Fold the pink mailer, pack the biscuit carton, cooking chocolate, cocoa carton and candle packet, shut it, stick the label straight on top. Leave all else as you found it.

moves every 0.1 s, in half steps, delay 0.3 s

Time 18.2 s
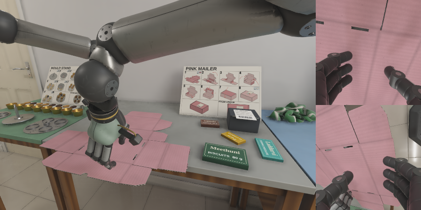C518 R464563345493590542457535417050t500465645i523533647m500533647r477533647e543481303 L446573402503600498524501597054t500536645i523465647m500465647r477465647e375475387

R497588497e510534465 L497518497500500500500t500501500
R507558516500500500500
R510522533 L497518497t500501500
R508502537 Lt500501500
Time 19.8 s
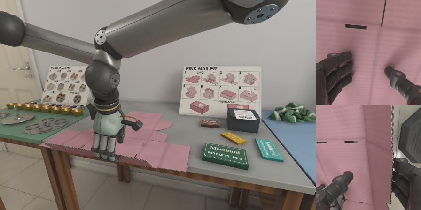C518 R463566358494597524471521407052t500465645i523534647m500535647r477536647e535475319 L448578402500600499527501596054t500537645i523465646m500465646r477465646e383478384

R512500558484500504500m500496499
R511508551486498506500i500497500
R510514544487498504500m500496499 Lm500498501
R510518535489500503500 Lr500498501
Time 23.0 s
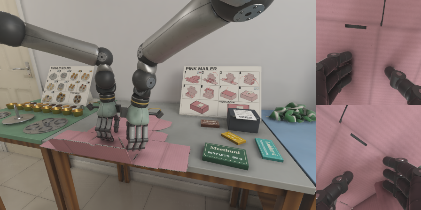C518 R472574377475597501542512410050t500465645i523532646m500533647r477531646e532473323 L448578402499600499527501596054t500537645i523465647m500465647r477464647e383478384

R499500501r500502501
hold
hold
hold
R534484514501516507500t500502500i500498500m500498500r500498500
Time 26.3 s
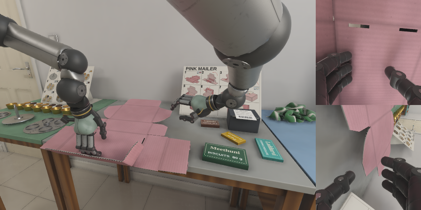C518 R521560415430540559458410510044t500468645i523530646m500530646r477530647e530492316 L441577379509595530526468591055t500537645i523464647m500465647r477465647e374477387

R496512518497506506500
R496512518496506504500
R498516521497508503500 Lm500498500
R496512518499506504500
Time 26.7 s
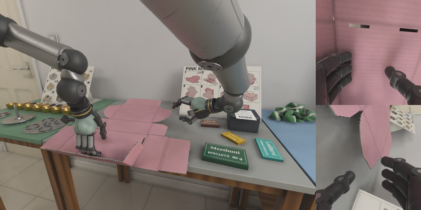C518 R522563421432536564471407522044t500468645i523530646m500530646r477530647e522493323 L441577379509595530526468591055t500537645i523464647m500465647r477464647e374477386

R493504507
R493498499
R496496496
hold
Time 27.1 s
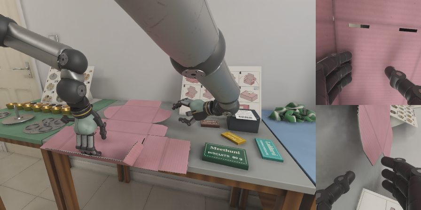C518 R522566426433536565475407525044t500468645i523530646m500530646r477530647e515497326 L441577379509595530526468591055t500537645i523464647m500464647r477464646e374477386

hold
hold
hold
R479508498e503510492 Lm500499501r500498501
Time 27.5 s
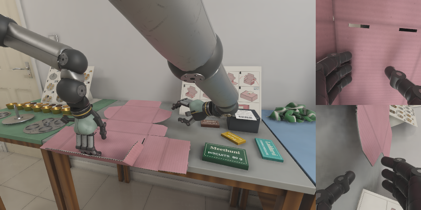C518 R522566427433535566475406525044t500468645i523530646m500530646r477530647e514499326 L441577379509595530526468591055t500537645i523464647m500464646r477464646e374477386

R459520504e494518491
R439514512e511508486
R424500519e534492478 Li500501500m500499500
R418494517 Li500501500
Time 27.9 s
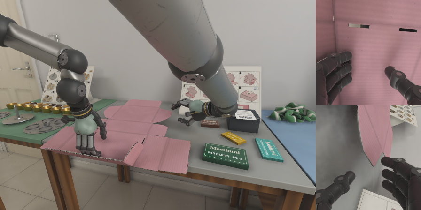C518 R519569427433535565475406525044t500468645i523530646m500530646r477530647e514500325 L441577379509595530526468591055t500537645i523464647m500464647r477464647e374477387

R419494515501498499500
R448492507511492494500 Lr500498500
R477494494520484492500 L497504500499500501500
R493494487523482489500 L499510504482500507500
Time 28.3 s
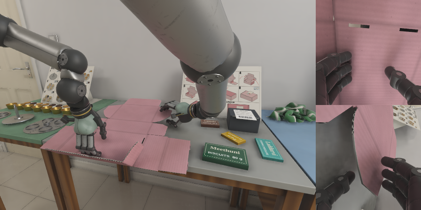C518 R505570431433535566476406525044t500468645i523530646m500530646r477530647e521499321 L441577379509595530526468591055t500537645i523464647m500464647r477465647e374477387

R493492487523482489500 L499514507463500511500m500499500
R493492490520484492500 L499512507456500513500
R493494493514490494500 L499512504459500510500i500499500
R494494494508494497500 L499514501470500507500
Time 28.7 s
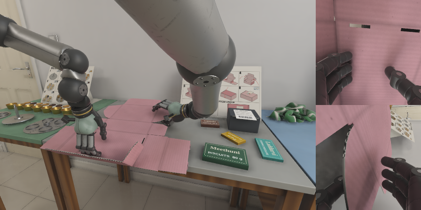C518 R499569431428531563467406508044t500468645i523530646m500530646r477530647e517501323 L442578380506598521527478594055t500537645i523465647m500465647r477465646e373477387

R496490496506496497500 L497516497480500506500i500498500
R493472487514488489500 L496516496i500499500r500499500
R490452476530478479500 Lm500501500r500501500
R487438459543468472500t500502499
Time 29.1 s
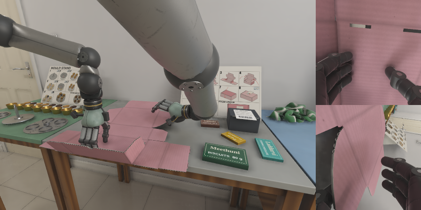C518 R498568430425528560464407498046t500467645i523530646m500530646r477530647e512503325 L442578381500600498527502596055t500537644i523465646m500464647r477464647e375477386

R486430446553462465500t500503499
R482430436557460458500 Lt500501502
R478438426557462455500
R478450421554466452500t500504499
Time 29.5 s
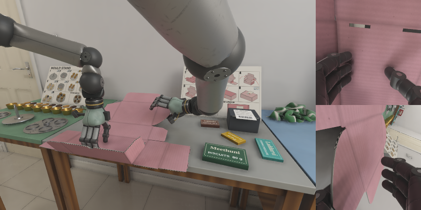C518 R496558423419527552452419467047t500466645i523530646m500530646r477530647e528491319 L442578381499600496527504596054t500536644i523464646m500464647r477464647e375477386

R478462418551472449500e554384461
R479472414547472451500t500504500e547402448
R478482409544470454500t500504500e538426445 Lt500502502
R479492414540470458500e530450445
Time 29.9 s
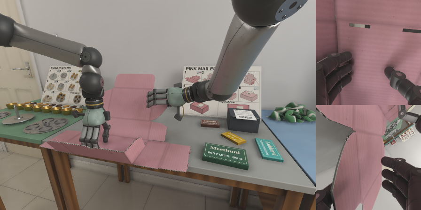C518 R492547410417534544445455430046t500466645i523530646m500530646r477530647e539472315 L442578381499600496527504596054t500536644i523464646m500465647r477464647e375477386

R482500422536474465500e526474446 Lt500502502
R486504438528478475500e519490456
R489506455521484485500e511500469 Lt500502502
R493504476511490494500e506506486
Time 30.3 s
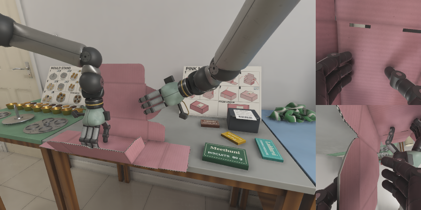C518 R488543389423548542455506411044t500468645i523530646m500530646r477530647e550454298 L442578381499600496527504596054t500537645i523464646m500465647r477464647e375477386

R494500494e501508499
R500496520489506506500e499512510
R504492544477514514500e494522517
R511494574466522528500t500504499e487556530
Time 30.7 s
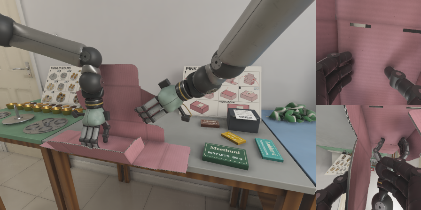C518 R487544381424549541465522409046t500467645i523530646m500530646r477530647e551454294 L442578381499600496527504596054t500537645i523464646m500465647r477464647e375477386

R518502598453530544500e477578542 Lt500503501
R524516606445534555500
R525528608439536561500t500501500
R522542599437536559500 Lt500504501
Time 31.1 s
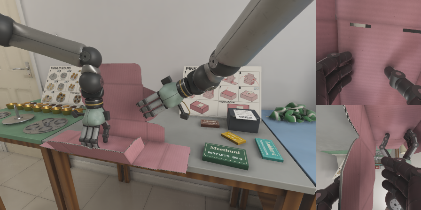C518 R488543390422547541455503411043t500469645i523530646m500530646r477530647e550460297 L442578381499600497527504596054t500536645i523464646m500465647r477464647e375477386

R518552586440536553500
R518558552447534544500t500498500
R518562510459530529500 L494518494
R514548489474522517500 Lt500505502
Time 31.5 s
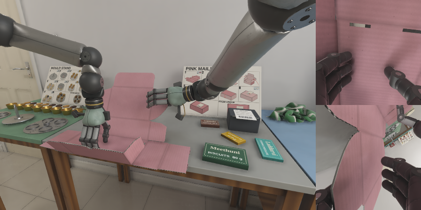C518 R494551415416530545447439441042t500470644i523530646m500530646r477530647e534487314 L442578381499600496527504596054t500536645i523464646m500465647r477464647e375477386

R506520492
hold
hold
hold
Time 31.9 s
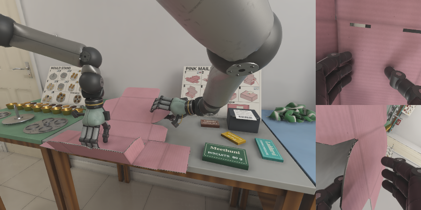C518 R498562418419526553453417470044t500469644i523530646m500530646r477530647e530495314 L442578381499600496527504596054t500537645i523464646m500465647r477464647e375477386

hold
R509532463486512508500
R516558431473520513500
R509548429477508489500 Lt500505501
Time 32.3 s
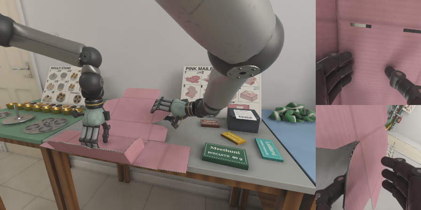C518 R497562418419527553453417470044t500469644i523530646m500530646r477530647e530495314 L442578381499600496527504596054t500537645i523464646m500465647r477464647e375477386

R493520450487488459500
R485514459489478443500
R485514459490476442500
R490504462507470451500i500501500
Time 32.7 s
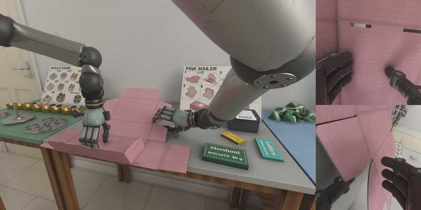C518 R499571406424538554447416485044t500468644i523530646m500530646r477531647e539491304 L442578381499600497527504596055t500537645i523464646m500465647r477464647e375478386

R493492465524464459500e517448500
R493488467533460462500
R492486469533460462500
R487488470526460461500t500500501
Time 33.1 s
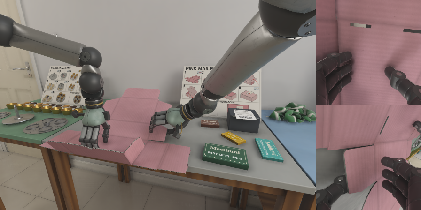C518 R497573398435563542425439474044t500468644i523530646m500530646r477531647e543480304 L442578381499600496527504596055t500537645i523464646m500465647r477464647e375478386

R483486472521460456500
R480486472520460455500t500500501
R479488470517458452500
R466488472510454445500t500501500e487462532
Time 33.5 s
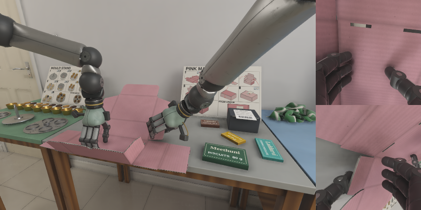C518 R496571391443572539425472440045t500468645i523531646m500530646r477531647e547470302 L442578381499600496527504596055t500537645i523464646m500465647r477464647e375478386

R452488477505452436500e471470556
R443492491496460442500t500502499e452482582
R438498505492474455500
R436508515493488473500
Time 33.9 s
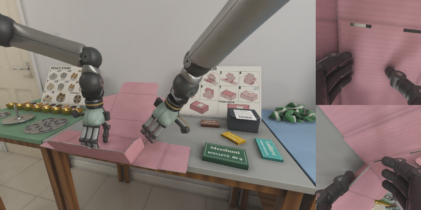C518 R492569384460586533445507417046t500466646i523531646m500530646r477531647e546461305 L442578381499600496527504596055t500537645i523464646m500465647r477464647e375478386

R442518518
R450528518499500499500t500501500
R463532520
R477522514
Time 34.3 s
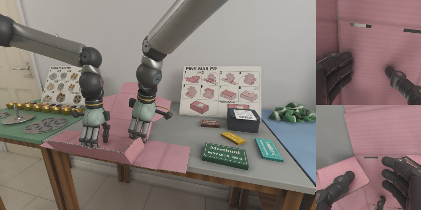C518 R481569384485596525469519407045t500468645i523531646m500530646r477531647e535458322 L442578381499600496527504596055t500537645i523464646m500465647r477464647e375478386

hold
hold
hold
L489470500490498501500t500498501i500503500m500504500r500504500e494470508
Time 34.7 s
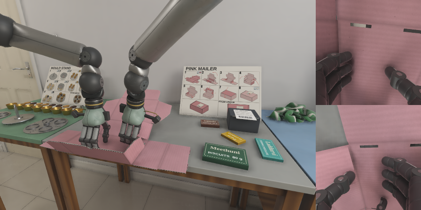C518 R473575388486596524469519407044t500469645i523531646m500530646r477531647e528462329 L442578381499600496527504596055t500537645i523464646m500465647r477464647e375478386

R497498497t500499500 L477428511489494497500t500494500i500507500m500507500r500507500e472436520
R493490484499500499500 L459422538487480487500t500488500i500510500m500510500r500510500
R483484472494500497500 L435442556483466477500t500488499i500510500m500505500r500507500
R468484476490498496500 L423464568482460470500t500494500i500505500m500505500r500506500
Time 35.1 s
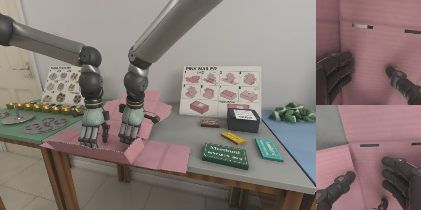C518 R472575388486596524469519407044t500469645i523531646m500530646r477531647e529462329 L441574381499600494526506596054t500538646i523465646m500466647r477465647e372471388

R455490488484498496500 L419476575483458469500t500495500i500504500m500504500r500505500
R452494497480498494500e440492548 L423482573482458470500t500493498i500503499m500505499r500505499
R455496497482498493500e438494548 L430486572482458470500t500498500i500501500m500501500r500502500
R456500496483498494500e438498542 L446494568483456469500t500496499i500502500m500502500r500502500
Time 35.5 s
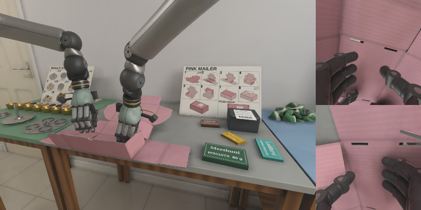C518 R469572384487597520470516406044t500468645i523531646m500530646r477531647e527461330 L430563392516598486506513599037t500528645i523475647m500473647r477473647e349468389

R462508493484498496500e445512535 L463506556485456470500t500501500i500500501m500501500r500499500
R472520497489498497500e455520525 L477512556485456470500m500501500r500500499
R489540494e473532513 L486524548482458470500r500499500
R499532499e487522504 L493522549485458470500
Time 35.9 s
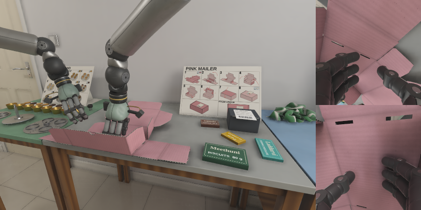C518 R458572383492600505471502404044t500468645i523530646m500530646r477531647e512460341 L415560409546587483476531592029t500524644i523477646m500477646r477477647e320472381

R503526497e492516503 L493532547485458470500
R501518499 L501550535487464473500
R501522499 L511566526490470482500r500501500
R503522497i500500502 L532548507494482489500
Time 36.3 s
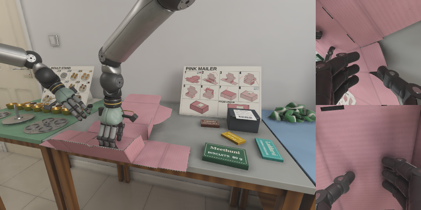C518 R455578382493600501472499404044t500468645i523530646m500530646r477531647e509464342 L412564420566575490459547578029t500525644i523477647m500477646r477477646e315479376

R503522497 L550520490499494496500
Ri500500503 L555504485e528508509
Rm500500501 L550498482503502503500
Rt500499501i500499503 L527478476508510514500
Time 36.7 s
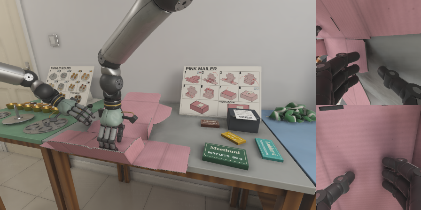C518 R455579382494600501472499404044t500468644i523531645m500530646r477531647e507464343 L416575425578563500452560564030t500525644i523477647m500477646r477477647e318491373

Rt500499501 L504462465510518527500
Ri500499503 L507456459500514542500t500500501
Rt500499501i500499503 L519462456486502556500t500499501
L537470461473482566500
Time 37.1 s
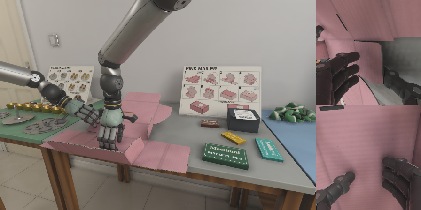C518 R455579382494600500472498404044t500468644i523531645m500531647r477531647e507464343 L424572421573568499451554568030t500525645i523477647m500477646r477477647e320487376

Rt500499501i500499503 L547480468469464571500t500498500
Ri500499504 L551490478473454566500e678462540
L552502485477448559500t500497499e688452522
L541504490484456547500e661456504
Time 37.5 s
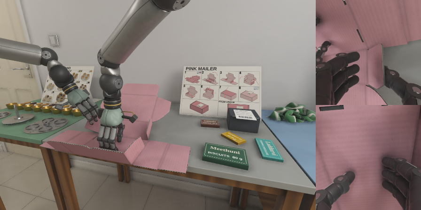C518 R455579382494600500472498404044t500468645i523531646m500530647r477531647e507464343 L426566413544589491433540563031t500526646i523477647m500477646r477477647e332480384

L523498497494478525500
Ri500500503 Lt500497499
L499500499499498501500
hold
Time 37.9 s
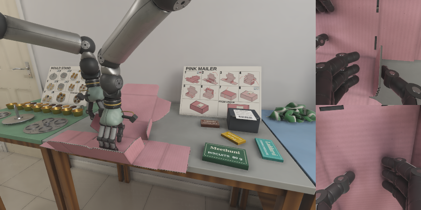C518 R455578382494600499472498404045t500468645i523530647m500531647r477531647e506464344 L435566410506599484405510528030t500525645i523477647m500477646r477477647e371470389

hold
hold
hold
L503500500
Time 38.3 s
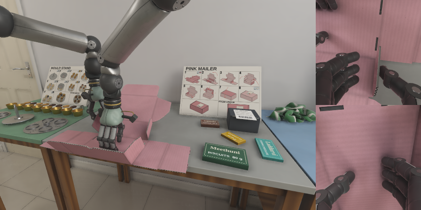C518 R455578382494600499472498404045t500468645i523530647m500531647r477531647e506464344 L435566410504599484404509526029t500524645i523477647m500477646r477477647e371470389

hold
Ri500501502 L503502500
hold
L501500499
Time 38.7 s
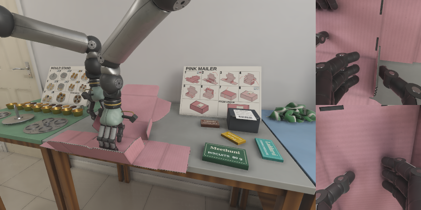C518 R455578382494600499472498404045t500468645i523530647m500531647r477531647e506464344 L436566410504599483404509527029t500524645i523477647m500477646r477477647e372470389

Rt500498500 Lt500499500i500502500m500501500r500501500
Ri500501503 L500500500t500501500i500505500m500504500r500505500
L499500501i500506500m500505500
L499500501i500506500r500505500e504488501
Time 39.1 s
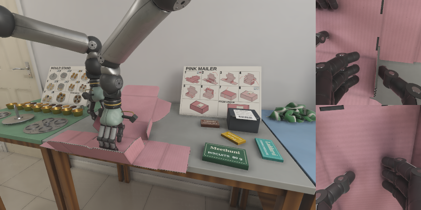C518 R455579382494600500472498404044t500468645i523531646m500531647r477531647e506464343 L436566410504599483404509527029t500524645i523477647m500477646r477477647e372470388

L499500501i500506500m500505500r500505500e503484500
L499500501i500506500m500505500r500505500e503488500
L497500503i500506499m500505500r500505500e503492500
L497500503i500506499m500505500r500505500e507492501
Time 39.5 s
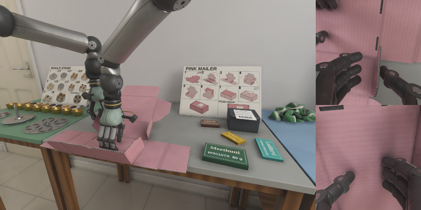C518 R455579382494600499472498404045t500468645i523530646m500531647r477531647e506464344 L435566410504599484404509527026t500525645i523482647m500481646r477482647e372469389

L497500503i500506500m500505500r500505500e503492500
L499500501i500505500m500505500r500505500e503494500
Ri500502503 L499500501i500505500m500505500r500505500
Li500504500m500505500r500505500
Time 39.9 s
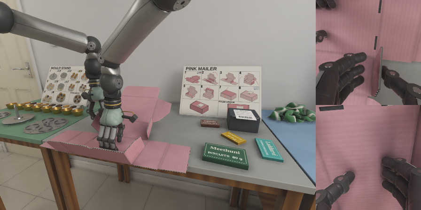C518 R455579382494600499472498404045t500468645i523530646m500531647r477531647e506464344 L435566411504599483404509527021t500526645i523489647m500487647r477487647e372467389

Lm500505500r500504500
Lt500494499i500502499m500502499r500502499
Lt500484494i500507496m500506496r500506496
L500500500t500473489i500512494m500510494r500511494
